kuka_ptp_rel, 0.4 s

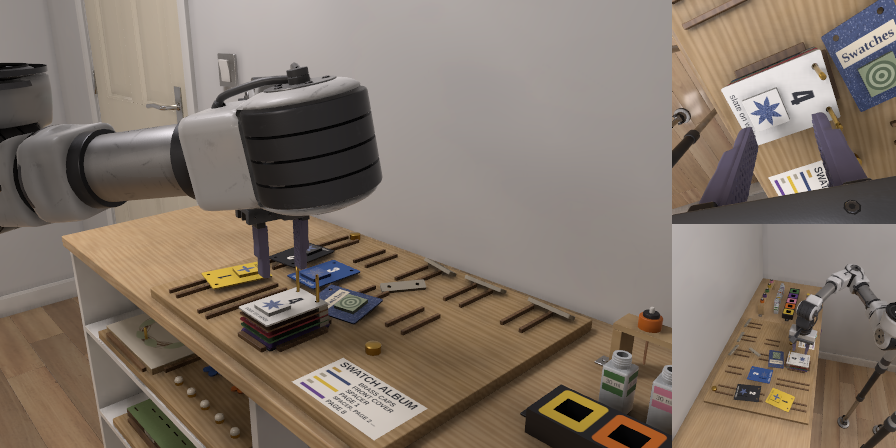R joints 70 98 -86 136 -81 87 -15, 572 -9 123, 0 0 -100, 99 -16 0, 46. Torso joints 645. Base. Camera 127 -674 448, 60 73 -32, 77 -64 -2

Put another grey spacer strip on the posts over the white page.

PTP_REL {A1 -7.63, A2 2.03, A3 -4.81, A4 -15.76, A5 -0.35, A6 -2.14, A7 33.07}
GRIP(27.8)
